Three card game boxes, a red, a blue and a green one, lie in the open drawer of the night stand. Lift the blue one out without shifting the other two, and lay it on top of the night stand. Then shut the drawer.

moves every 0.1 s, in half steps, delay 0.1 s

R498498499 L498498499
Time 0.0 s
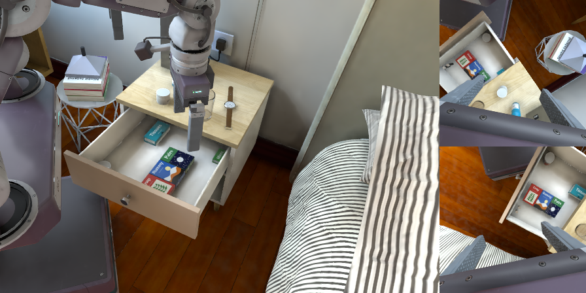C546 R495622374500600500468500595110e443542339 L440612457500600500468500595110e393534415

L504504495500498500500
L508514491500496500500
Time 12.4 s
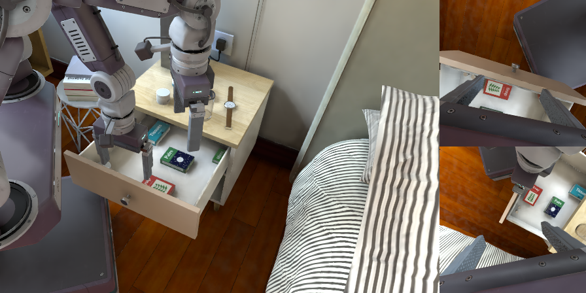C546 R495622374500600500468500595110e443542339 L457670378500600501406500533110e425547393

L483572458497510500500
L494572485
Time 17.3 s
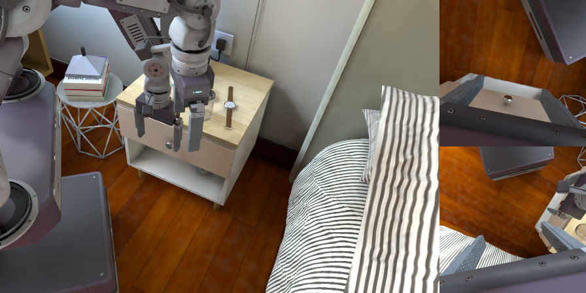C546 R495622374500600500468500595110e443541339 L473679418500600500408500538110e439557414

hold
hold
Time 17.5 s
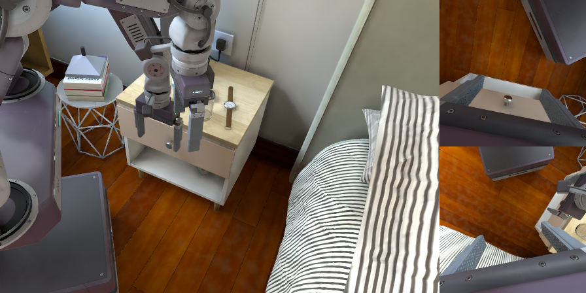C546 R495622374500600500468500595110e443541339 L473679418500600500408500538110e439557414

done
